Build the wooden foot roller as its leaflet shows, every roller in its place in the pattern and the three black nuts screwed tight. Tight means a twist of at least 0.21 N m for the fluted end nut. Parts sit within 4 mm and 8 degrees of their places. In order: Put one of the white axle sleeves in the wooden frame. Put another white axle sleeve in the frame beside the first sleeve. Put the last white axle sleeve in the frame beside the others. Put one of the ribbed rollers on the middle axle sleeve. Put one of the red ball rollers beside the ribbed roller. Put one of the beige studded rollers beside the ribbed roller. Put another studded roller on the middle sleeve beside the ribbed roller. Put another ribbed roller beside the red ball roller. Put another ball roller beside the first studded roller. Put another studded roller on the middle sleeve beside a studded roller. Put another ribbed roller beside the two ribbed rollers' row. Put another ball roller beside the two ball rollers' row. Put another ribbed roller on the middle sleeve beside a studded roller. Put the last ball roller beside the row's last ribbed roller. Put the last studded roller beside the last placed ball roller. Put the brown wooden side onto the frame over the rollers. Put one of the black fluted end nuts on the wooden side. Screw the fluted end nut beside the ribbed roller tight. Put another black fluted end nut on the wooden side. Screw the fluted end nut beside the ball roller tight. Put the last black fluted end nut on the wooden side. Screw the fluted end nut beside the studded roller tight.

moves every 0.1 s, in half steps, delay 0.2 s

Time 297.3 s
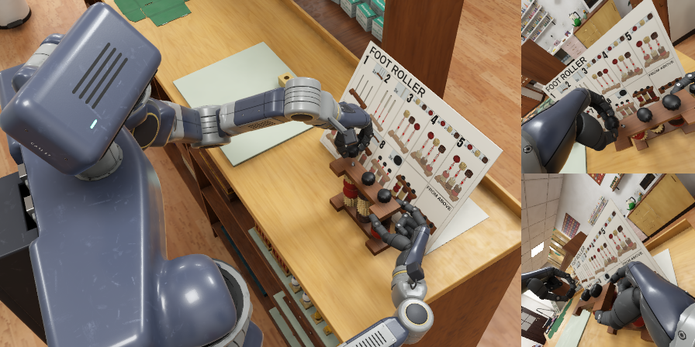C551 R542745414449500586586500551033t515513624i515578625m506545563r490543556l478542551e481742314 L526731447500600500418500442023t515472624i524435625m506435625r490457556l478458551e448724463

L500504496
L498508495
L499510493
L499510493
L499508493
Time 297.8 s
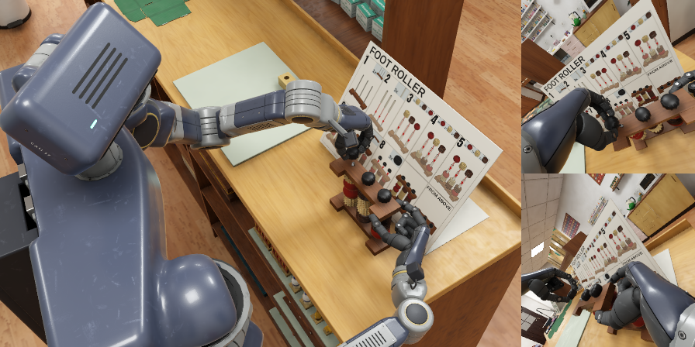C551 R542745414449500586586500551033t515513624i515578625m506545563r490543556l478542551e481742314 L527733446500600500418500442023t515472624i524435625m506435625r490457556l478458551e447725462

L498508495
L500508496
L499510497
L498510499
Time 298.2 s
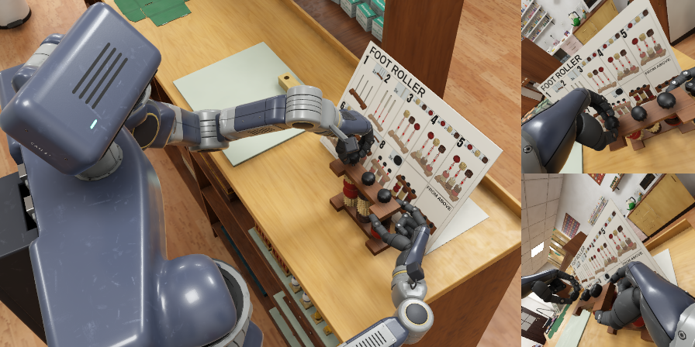C551 R542745414449500586586500551033t515513624i515578625m506545563r490543556l478542551e481742314 L527735445500600500418500442023t515472624i524435625m506435625r490457556l478458551e447726461

L498510499
L498510499
L498510499t501483495i498507498
L498508499
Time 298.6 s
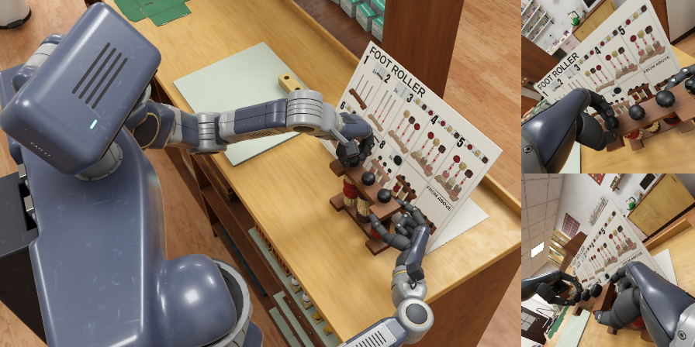C551 R542745414449500586586500551033t515513624i515578625m506545563r490543556l478542551e481742314 L527738445500600500418500442023t515472624i524435625m506435625r490457556l478458551e445727461

Lt502482495i499508498
R498500499500500500500 L498498499t502481494i499508498m500510496
Lt502480494
L498500499
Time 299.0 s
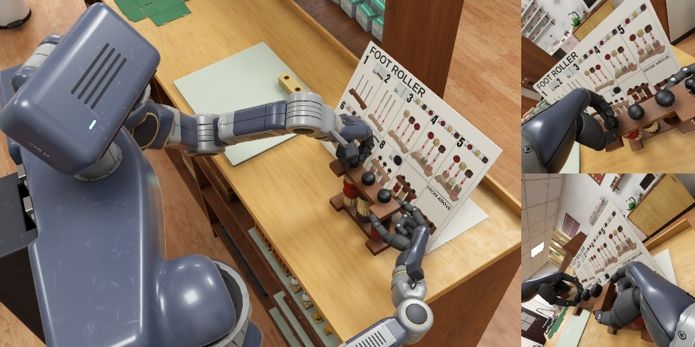C551 R542745414449500586586501551033t515513624i515577625m506545563r490543556l478542551e481742314 L527737445500600500418500443022t515472624i523435625m507435625r490457556l478458551e445727460

hold
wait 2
R498498499 L498500499500542500500
L498500499500584500500t501481494
L496500498500600500500
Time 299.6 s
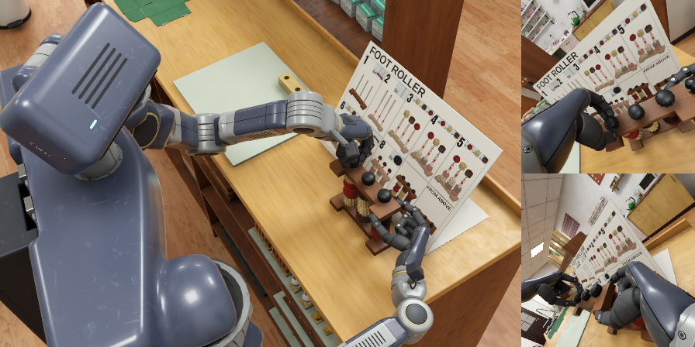C551 R542745414449500586586501551033t515513624i515578625m506545563r490543556l478542551e480742314 L527738445500600500412500453022t515472624i523435625m507435625r490457556l478458551e443727461

L498500499500602500500e470478538
L498500499500602500500
L498500499500602500500
L498500499498602499500
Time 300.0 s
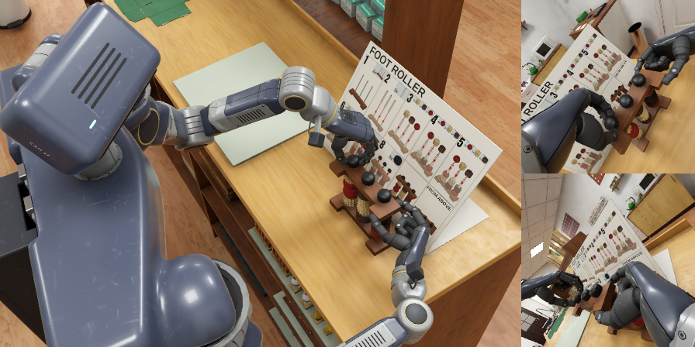C551 R542745414449500586586501551033t515513624i515577625m506545563r490543556l478542551e481742314 L527738445499600501401499517022t516472624i523435625m507435625r490457556l478458551e437723469

L498500499498602499500
L498500499500602500500
L498500499500602500500
L498500499500602500500
